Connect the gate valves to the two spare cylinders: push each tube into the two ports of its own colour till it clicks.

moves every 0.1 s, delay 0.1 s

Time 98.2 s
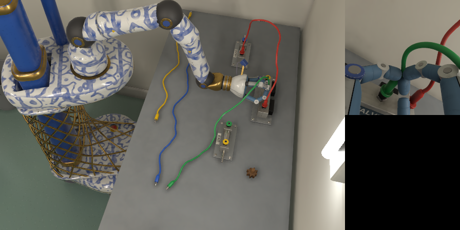C555 R592772467597497474474491404002t500490630i508504631m495505629e496701490

R500515499t500523479i470483464
R500516499m526482468
R500517499
Ri470483463
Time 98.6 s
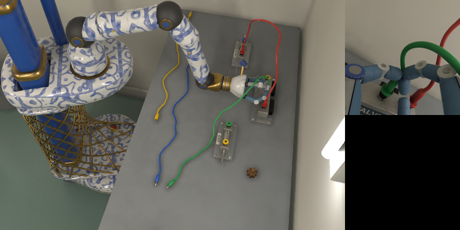C555 R592773467597496474474491404002t500490631i508504631m495506629e497703490

Rm527482467
hold
Rt500524479
hold
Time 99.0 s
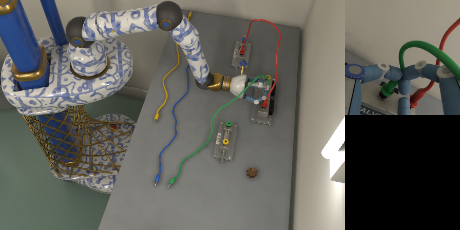C555 R592773467597496475474491404002t500490631i508504631m495506629e497703490

hold
R501517499t500524478i470483462m527481466
R501513499
R500506499
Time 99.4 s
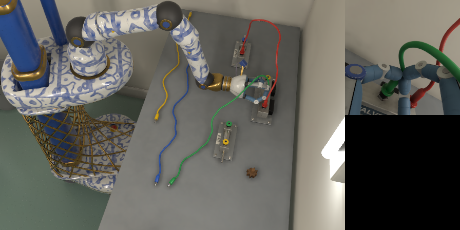C555 R592773467597496475474491404001t500491631i508504632m495506630e497703490

R500500499e499495504
R500497499
R500496499
hold
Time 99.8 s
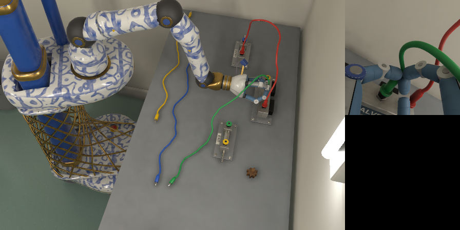C555 R592772467597499474474491404001t500491631i508504632m495506630e496700491

hold
R500497500
R500496500
R500496500t500523479i470483464m526482468
hold
Rt500524477i470483461m527481465
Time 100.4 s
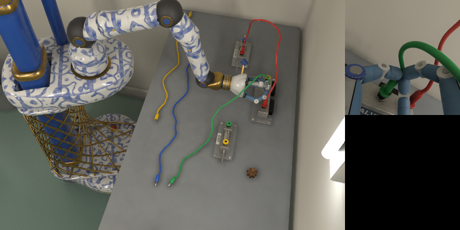C555 R592772467597498474474490404001t500491631i508504632m495506630e496700491

hold
Ri470483461m527482465
R499498499t500518484i476487473m521485477
R499500499t500505495i491496491m505494494
R499500500t500494500i505504499m492502501
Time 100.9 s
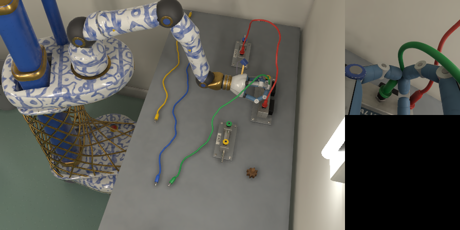C555 R592772467597498474474490404001t500490632i508504632m495505630e496700491

R498500500t500493501i507505500m489504502
R496499501t500493501i508505501m489505503
R491499502t500497501i505502501m493503502
R483495501500499502500t500494500i506503500m494503501
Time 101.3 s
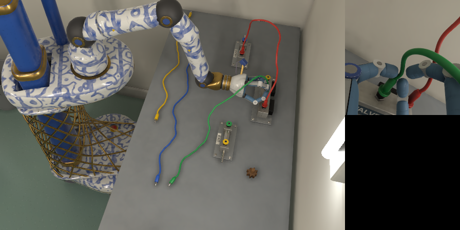C555 R591771467597498474474490404016t500483632i513508632m486508632e496700491

R474492498499498503500t500493500i506503500m494503500
R464487490498497506500t500494500i506504500
R458485481498496510500i505503501
R453484468497494514500i504502500m499501500
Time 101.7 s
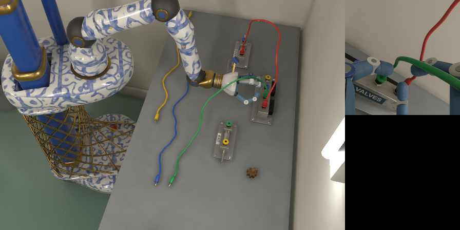C555 R581768466597502477477488403030t500476632i520512632m480511632e492691490

R452485460496492517500i503501500
R451487455496490520500i502500500e459459480
R449489452495489522500e457463481
R450493451494489524500i498499500e459469482
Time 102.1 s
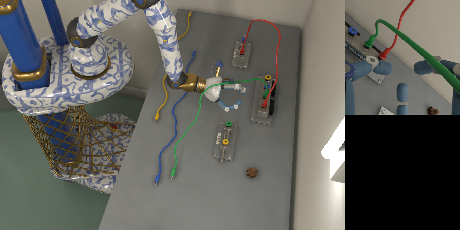C555 R561762451596524487492479403035t500475632i523513632m479512632e477673483

R451496450494489525500e463476483
R451499448494488527500e470484485
R452502448493487528500i498500500e481493487
R453506447492487530500e495501488
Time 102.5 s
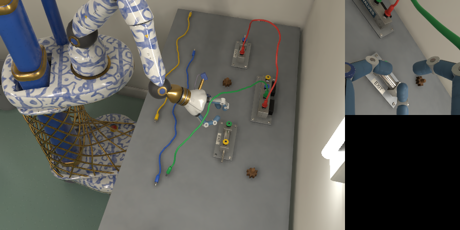C555 R540761432584555499516473405033t500475632i522512632m479512632e462663476

R454509446492487531500e508510488
R456513446493487531500i500500501
R458516448493487532500
R460518448492487532500i501500500
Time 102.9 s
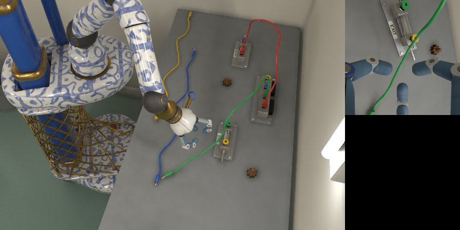C555 R519765411553584505545477414033t500475632i520512632m479512632e463666471

R464520450492487530500
R470525457493488525500
R477529466494491520500
R486529478496494513500
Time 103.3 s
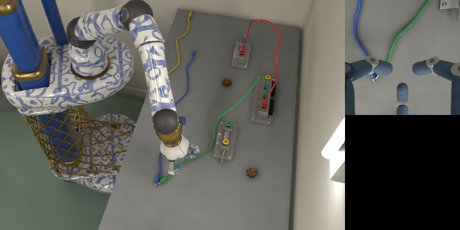C555 R503774392514599503566493426033t500475632i521512633m479512632e474682462

R493528487497497508500
R497523494
R499516498
hold
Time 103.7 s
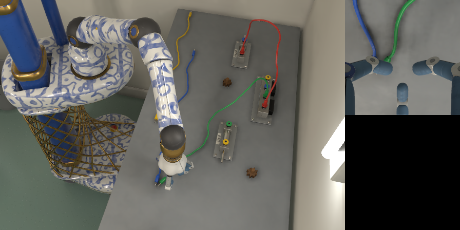C555 R498786385501600500571500430033t500475632i521512633m479512632e478692457

R500502500500500500500
hold
R500500500
hold
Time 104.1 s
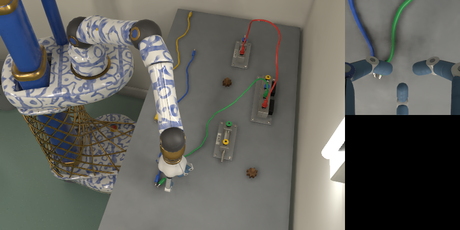C555 R498788385501600500571500430033t500475632i521512633m479512632e479693457

hold
hold
hold
hold
